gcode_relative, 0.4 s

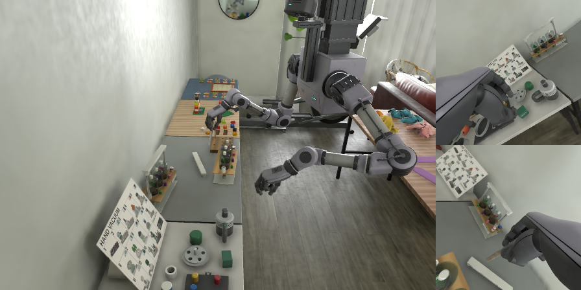R 487 -308 311, 16 -4 -99, 98 15 15, 4, tips 15 37 124, 21 56 125, 5 55 125, -12 42 56, -28 40 51. L 399 350 323, 16 -4 -99, -95 25 -17, 23, tips 15 -28 124, 22 -66 125, 5 -66 125, -11 -40 66, -27 -38 60. Base. Camera 821 1359 1092, -19 -87 -46, -98 21 1

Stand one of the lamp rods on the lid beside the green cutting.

T1 G91 G1 X-42.6 Y80.9 Z2.7 A0.5 B7.1 C25.1 S0.0
T2 G91 G1 X0.0 Y0.0 Z0.0 A0.0 B0.0 C0.0 S23.6
